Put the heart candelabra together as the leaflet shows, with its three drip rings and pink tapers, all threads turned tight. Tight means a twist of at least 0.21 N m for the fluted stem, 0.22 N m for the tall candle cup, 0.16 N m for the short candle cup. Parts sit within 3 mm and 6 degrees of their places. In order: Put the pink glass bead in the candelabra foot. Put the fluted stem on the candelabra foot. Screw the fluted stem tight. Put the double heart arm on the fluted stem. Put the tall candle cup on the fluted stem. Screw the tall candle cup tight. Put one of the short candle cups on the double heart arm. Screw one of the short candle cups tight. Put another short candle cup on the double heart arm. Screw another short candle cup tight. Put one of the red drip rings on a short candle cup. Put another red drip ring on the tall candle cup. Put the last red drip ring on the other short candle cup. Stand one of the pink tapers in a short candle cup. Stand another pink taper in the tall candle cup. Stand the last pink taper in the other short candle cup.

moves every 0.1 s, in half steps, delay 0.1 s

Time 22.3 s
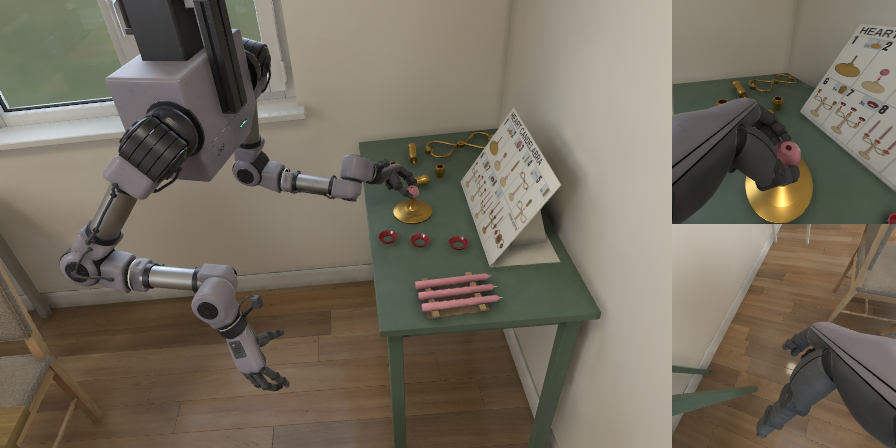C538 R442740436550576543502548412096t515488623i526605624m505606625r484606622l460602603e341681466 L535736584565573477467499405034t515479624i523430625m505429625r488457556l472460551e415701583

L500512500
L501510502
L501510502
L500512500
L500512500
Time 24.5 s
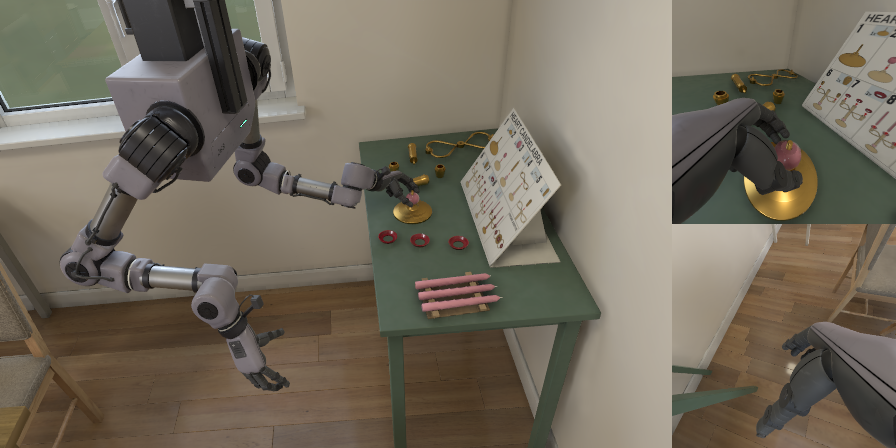C538 R442740436550576543502548412096t515488623i526605624m505606625r484606622l460602603e341681466 L535742584565573477467499405052t515487624i523420625m505420625r489460561l473462555e415701584

Ll500500503
Lr500500502
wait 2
L498498501
L494490502
L488478503
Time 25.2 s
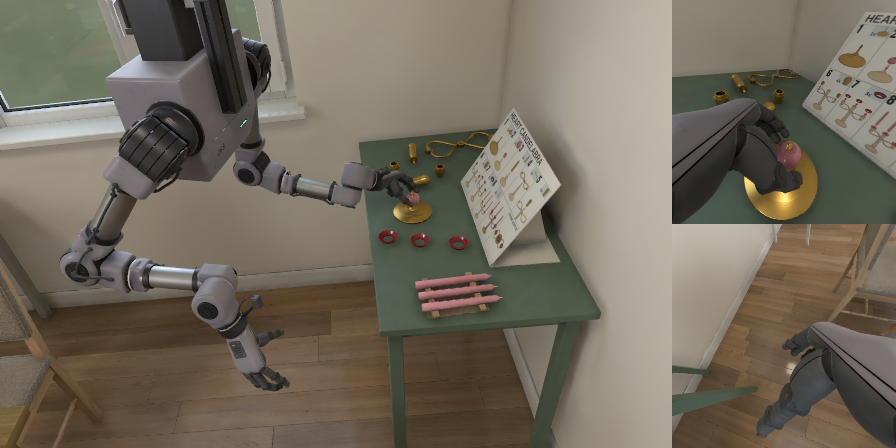C538 R443740436550576543502548412096t515488623i526605624m505606625r484606622l460602603e341681466 L534742585565573477467499405052t515487624i523420625m505420625r489460566l473462559e415701584

L481468508503502501500
L476462514507504503500
L478468517513510506500
L482478519520516508500
L487490520523520509500
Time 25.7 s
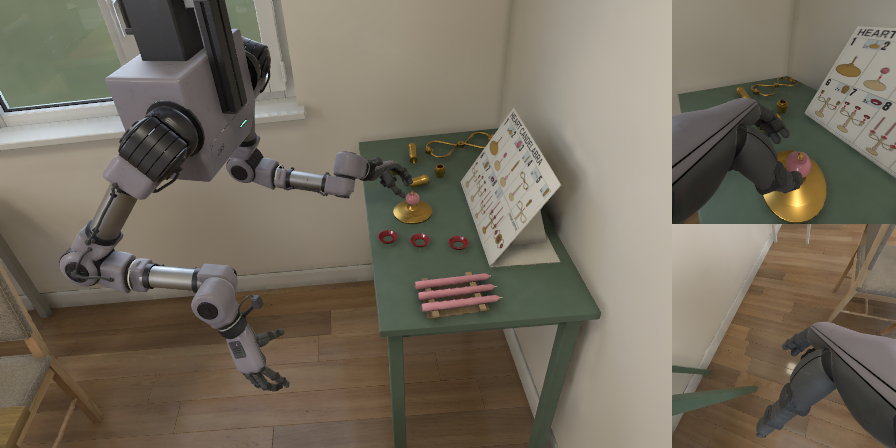C538 R442740436550576543502548413096t515488623i526605624m505606625r484606622l460602603e341681466 L529734588561576479462504407052t515487624i523420625m505420625r489460566l473462559e410700587

L490494521525522510500
L492496520527522511500
L495498518525520512500
L498504518524520511500
L502504521525520512500
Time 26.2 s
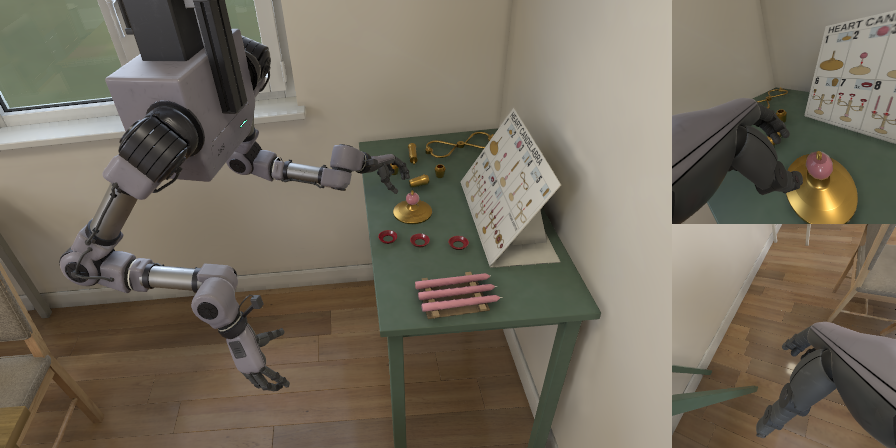C538 R442740436550576543502548413096t515488623i526605624m505606625r484606622l460602603e341681466 L526733593549586487444520420052t515487624i523420625m505420625r489460566l473462559e408698595

L505508523526520514500
L512510526526520514500
L520514530526518514500
L526516536526518514500
L533516543525518517500
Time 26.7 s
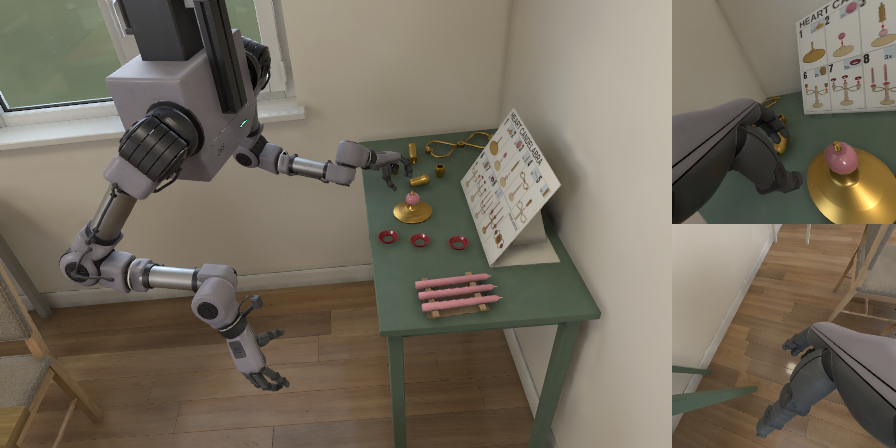C538 R442740436550576543502548413096t515488623i526605624m505606625r484606622l460602603e341681466 L529736601536593500427528437052t515487624i523420625m505420625r489460566l473462559e412697602

R500500500 L538512550525516517500
L539508556527516516500
L537504560527516516500
L534500562527516516500
L530498564529516515500
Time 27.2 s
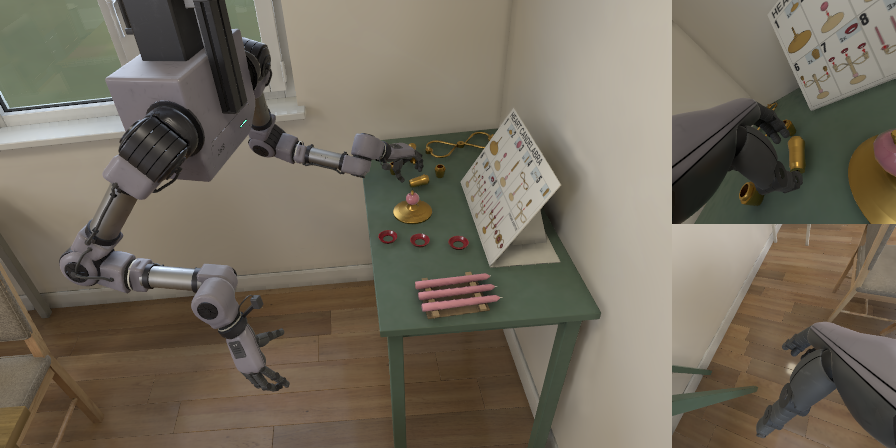C538 R442740436550576543502548412096t515488623i526605624m505606625r484606622l460602603e341681466 L538739616523596519414529457052t515487624i523420625m505420625r489460566l473462559e424694612

L525496563529518515500
L519498562529518515500
L518498560526516514500
L517500558526516514500
L511504557526516514500
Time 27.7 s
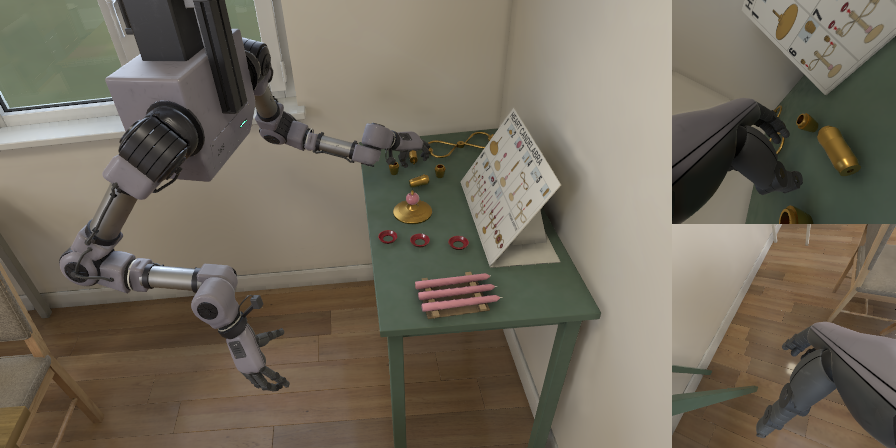C538 R442740436550575543502548413096t515488623i526605624m505606625r484606622l460602603e341681466 L543739633514591539405524478052t515487624i523420625m505420625r489460566l473462559e433689621

L510508558527514516500
L507508562527514518500
L509510564527514518500
L505512566527514518500
L501514564527514518500
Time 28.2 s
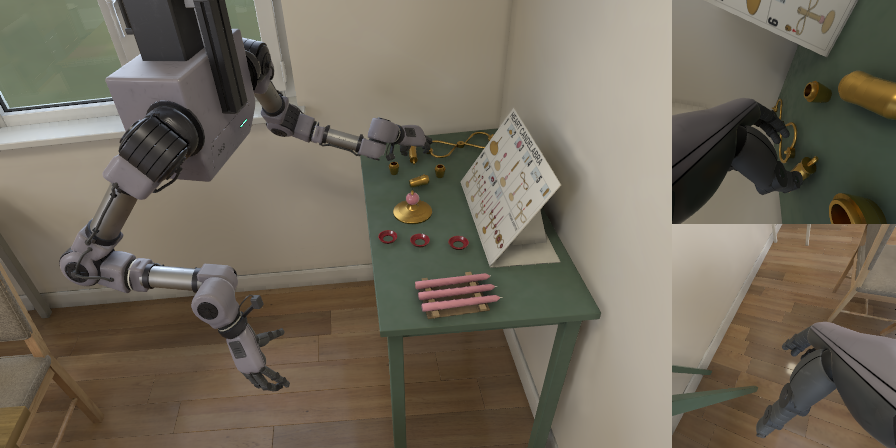C538 R442740436550575543502548413096t515488623i526605624m505606625r484606622l460602603e341681466 L545740651507580559401511496052t515487624i523420625m505420625r489460566l473462559e438686626

L500510555522510515500
L500508543518508512500
L500504526510506508500
hold
hold
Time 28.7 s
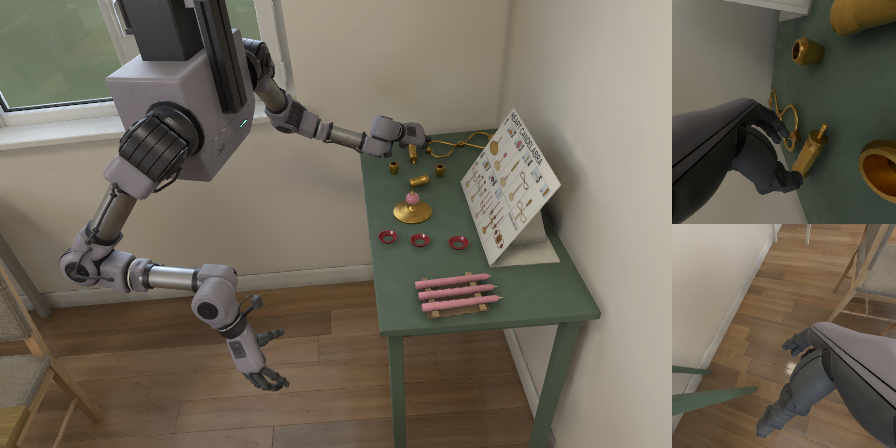C538 R442740436550576543502548412096t515488623i526605624m505606625r484606622l460602603e341681466 L545742663504571570400499506052t515487624i523420625m505420625r489460566l473462559e442684627

hold
L501514504500498500500t500497500i500502500m500502500
L501530512t500496500i500501500m500501500
L500538514502500499500t500492500i500504500m500503500r500500499l500500499
L500540514t500499500i500502500m500502500r500500501l500500501
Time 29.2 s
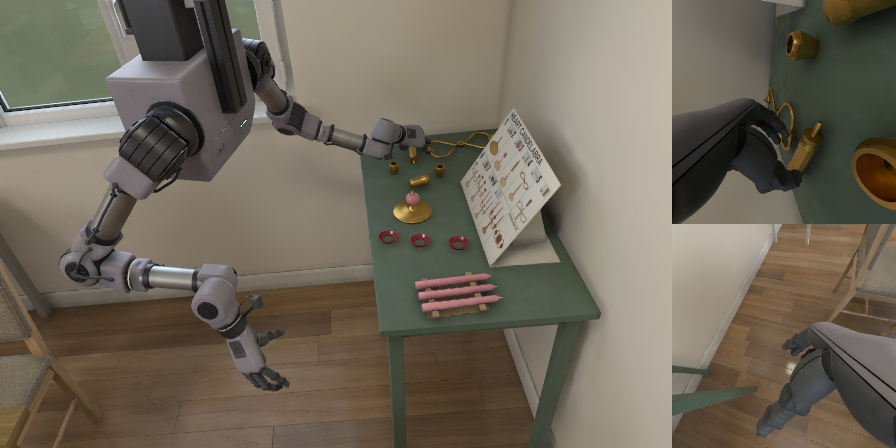C538 R442740436550576543502548412096t515488623i526605624m505606625r484606622l460602603e341681466 L545746665503571571400500505048t515484624i523421625m505421625r489460566l473462559e443685626

L502534513t500496500i500503500m500503500r500499500l500501500
L501526509t500502500i500499500m500500501r500500501l500500501
L499514506i500499500m500499500
Lm500499500
hold
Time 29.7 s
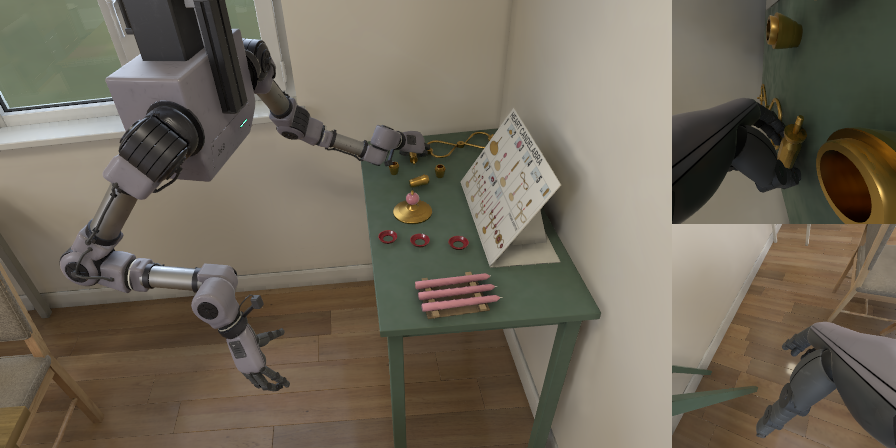C538 R443740436550576543502548412096t515488623i526605624m505606625r484606622l460602603e341681466 L546753667504570571400500505045t515483624i523424625m505423625r489460566l473462560e446687622

hold
Lt500497500i500503500m500503500
Lt500495500i500504500m500505500
Lm500505500
L498502501t500496500i500504500m500505500
Lt500496500i500504500m500505500
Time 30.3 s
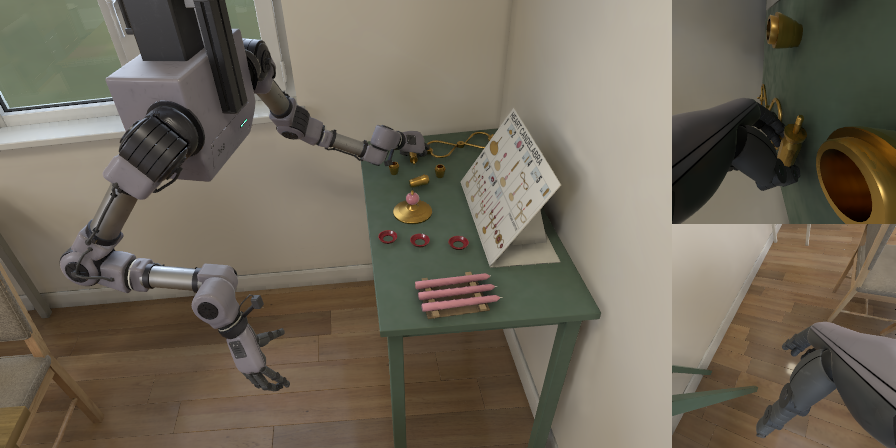C538 R443740436550575543502548412096t515488623i526605624m505606625r484606622l460602603e341681466 L546753667504570571400500505037t515479624i523426625m505428625r489460566l473462560e446687622

Lt500496500i500504500m500505500
Lt500496500i500504500m500505500
Lt500496500i500504500m500505500
Lt500496500i500505500m500505500
Lt500496500i500505500m500501500
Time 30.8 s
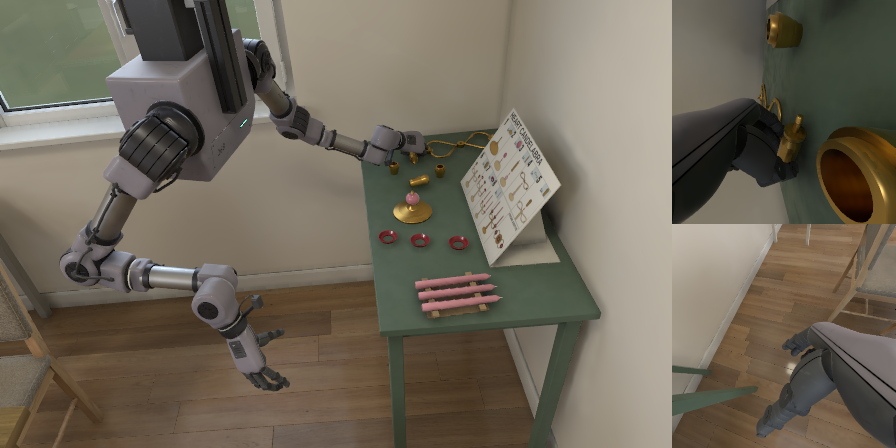C538 R443740436550576543502548412096t515488623i526605624m505606625r484606622l460602603e341681466 L546753667504570571400500505026t515474624i522430625m505435626r489460566l473462560e446687622

Lt500501500i500505500m500499500
Li500505500
Li500505500
Lt500494499i500503499m500503499
Lt501482495i499508497m500509496r500500497l500500498
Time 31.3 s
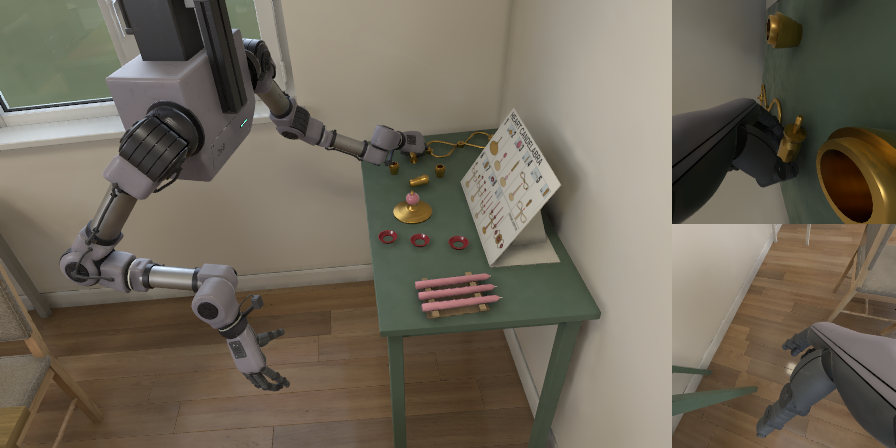C538 R443740436550575543502548412096t515488623i526605624m505606625r484606622l460602603e341681466 L546753667504570571400500505025t515474625i522436626m505434626r489460566l473462560e446687622

Lt502471490i499513495m500514494
L500492500t503473490i499514495r500500497l500500497
L499476498500498500500t502478493i499512496m500511496r500500497
L503460493496498498500t503476491i499513495m500512495r500500497l500500498
L505454482493498493500t503473490i499515495m500514495r500500497l500500498
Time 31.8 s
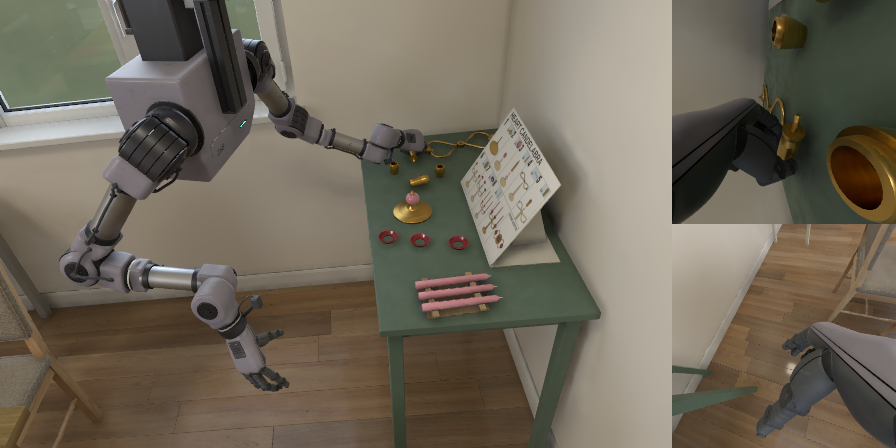C538 R442740436550576543502548412096t515488623i526605624m505606625r484606622l460602603e341681466 L545750667503571571400500504020t515471624i522436625m505436625r489460562l473462557e445687623

L507458467487496487500t503471489m500514494r500500497l500500498
L506474451479492483500l500500498
L507482442475490480500r500499497l500499498
L505482439474490479500l500499498
L504480440474490479500
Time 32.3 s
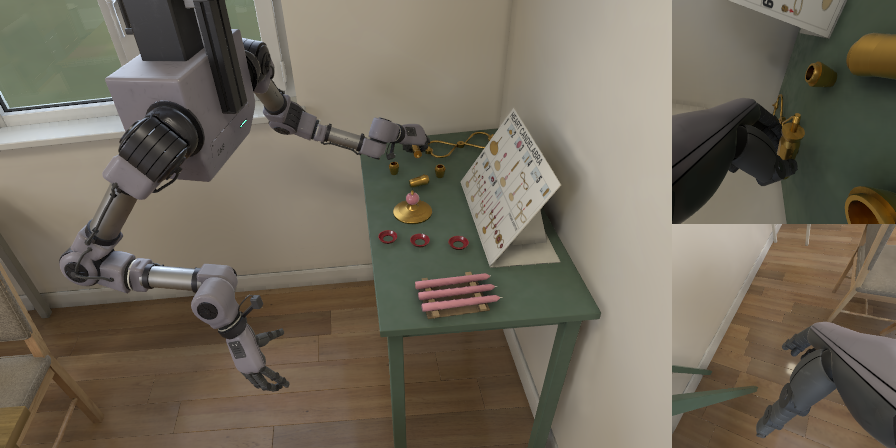C538 R442740436550576543502548412096t515488623i526605624m505606625r484606622l460602603e341681466 L547742655510581558401515497020t515471624i522436625m505436625r488459557l473462553e440685627

L499478441472488480500r500499499l500499498
L497476437471488481500
L495476434471490481500
L493474431471490481500r500499499l500499499
L489474428471488481500
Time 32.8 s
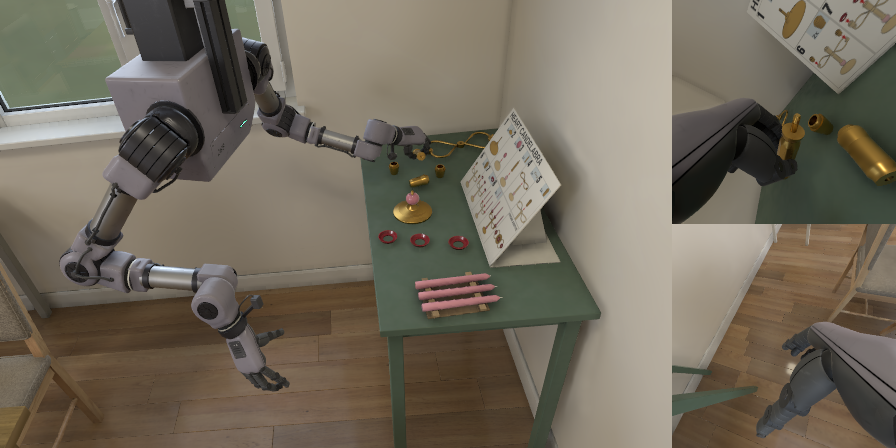C538 R442740436550576543502548412096t515488623i526605624m505606625r484606622l460602603e341681466 L547736637522590538407531481020t515471624i522436625m505436625r488458556l472460551e435686626

L487474429472486483500
L486472428472486483500
L484472429472486483500
L485472433471486481500
L484474436469484482500
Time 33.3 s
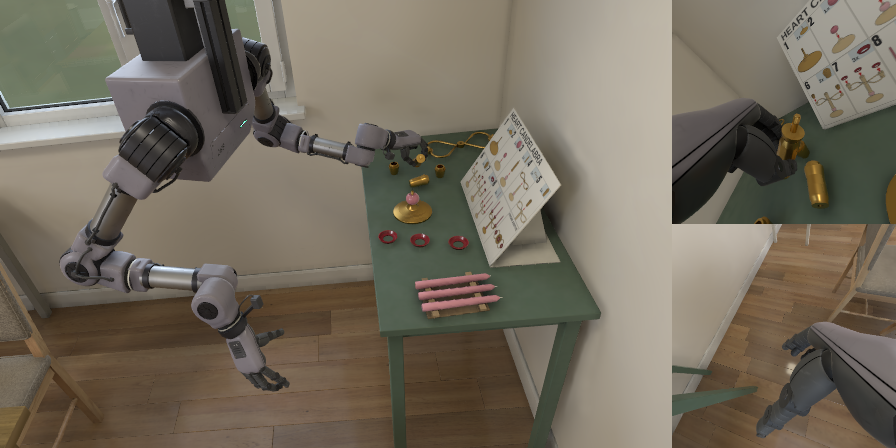C538 R442740436550576543502548412096t515488623i526605624m505606625r484606622l460602603e341681466 L544729617534592517417538460020t515471624i522437625m505436625r488457555l472460550e428690620

L484476443471484485500
L485476448471486485500
L484478451470486487500
L485482455468484488500
L485484459468484488500
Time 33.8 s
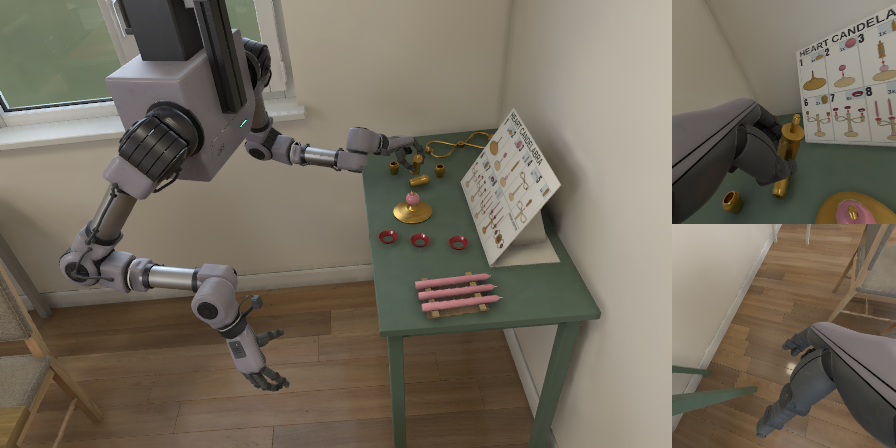C538 R442740436550576543502548412096t515488623i526605624m505606625r484606622l460602603e341681466 L540723601546589497429535438020t515471624i522437625m505436625r488457555l472460550e422695609

L486486464469484489500
L488490467469486489500
L489494469467486490500
L488496472467486493500
L488498472467486493500
